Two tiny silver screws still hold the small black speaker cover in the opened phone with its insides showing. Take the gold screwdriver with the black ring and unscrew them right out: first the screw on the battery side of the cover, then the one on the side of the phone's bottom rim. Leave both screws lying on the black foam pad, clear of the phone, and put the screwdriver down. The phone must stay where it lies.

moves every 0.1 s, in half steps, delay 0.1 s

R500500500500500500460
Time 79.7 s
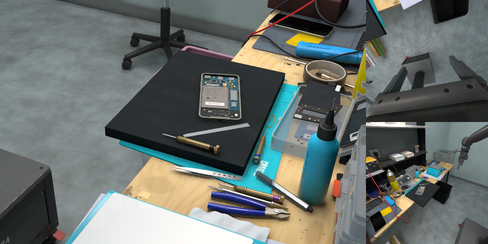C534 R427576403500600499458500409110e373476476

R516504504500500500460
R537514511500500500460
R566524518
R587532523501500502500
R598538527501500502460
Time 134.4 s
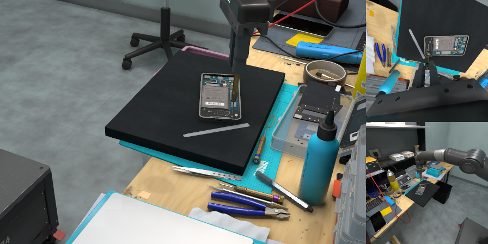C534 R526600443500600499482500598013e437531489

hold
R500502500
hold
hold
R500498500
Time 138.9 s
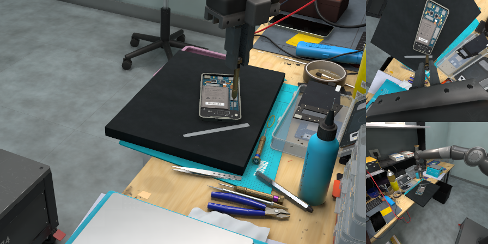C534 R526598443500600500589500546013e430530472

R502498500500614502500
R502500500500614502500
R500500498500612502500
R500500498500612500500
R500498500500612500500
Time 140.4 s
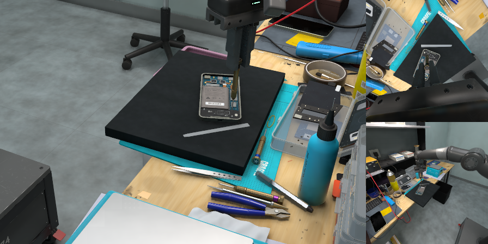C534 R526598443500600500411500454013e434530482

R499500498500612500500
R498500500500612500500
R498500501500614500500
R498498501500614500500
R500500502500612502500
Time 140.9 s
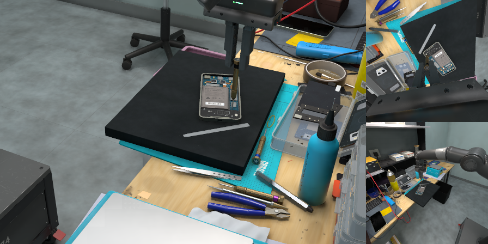C534 R526598443500600500422500563013e435529486

R500500500500612502500
R500500500500606500500
R500500502500568500500
hold
hold
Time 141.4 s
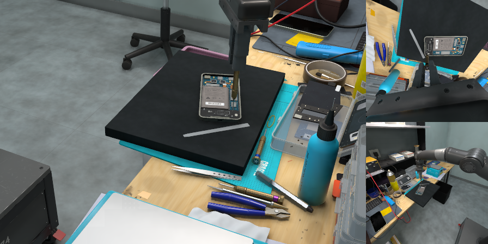C534 R526598443500600500482500598013e436530488

R500498500500500500500
hold
R500500500
R500506498
R500512498
R500514500
R500510500
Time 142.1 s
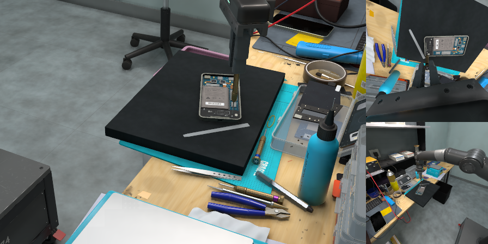C534 R526600443500600500482500598013e437531488

hold
R500502500
hold
hold
R500502500500454500500
R500502498500408500500
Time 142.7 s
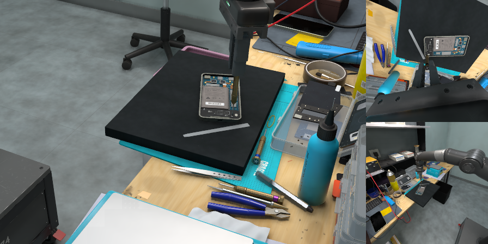C534 R526600443500600500479500598013e437531488

R500502498500388500500
R500502500500386498500
R500502500500386498500
R500502500500386500500
R502502500500386500500
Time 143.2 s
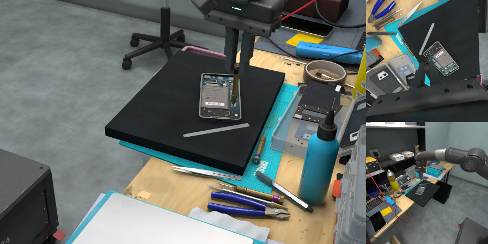C534 R526600442501600500410501543013e435530485

R502502500502386500500
R500502500502386500500
R500502500500386500500
R500502500500386500500
R502502500500386500500
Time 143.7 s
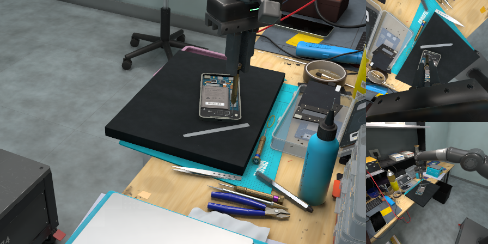C534 R526600442500600500425500434013e434531480

R501502502500386498500
R500502502500388498500
R500502502500388500500
R501502502500386500500
R500502502500386500500
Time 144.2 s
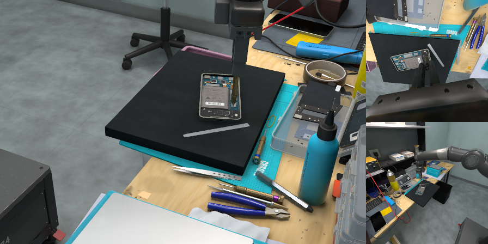C534 R526601443500600500508500400013e433530478

R500502500500386498500
R500502502500386498500
R500502502500386500500
R500502502500386500500
R500502502500386500500
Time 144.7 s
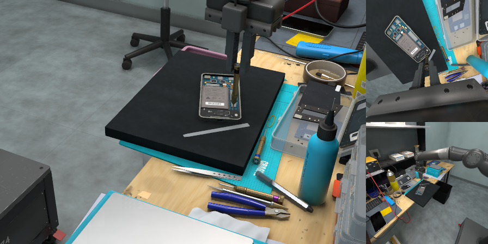C534 R526601443500600500591500458013e432531475

R498502500500388500500
R498502500500388498500
R498502500502386499500
R498500501500394500500
R498490500500434500500
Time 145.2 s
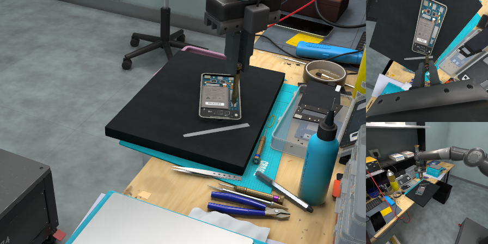C534 R526601443500600500576500565013e430531471

R500480500500482500500
R502482500500542500500
R501494502500588500500
R502500500500610502500
R500498500500614502500
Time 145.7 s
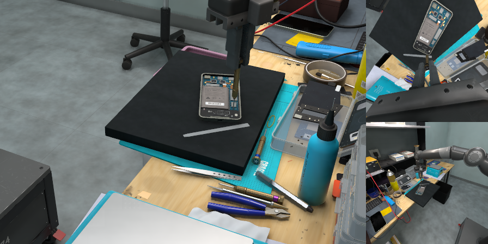C534 R526598443500600500584500555013e430530472

R500500500500612502500
R502498500500612500500
R502500500500612500500
R500498498500614502500
R500500498500614502500
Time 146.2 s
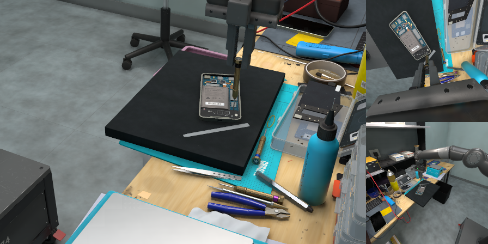C534 R526598443500600500589500455013e432530475

R500500498500612500500
R500500500500612500500
R500498500500614502500
R500498498500614502500
R499500498500612500500
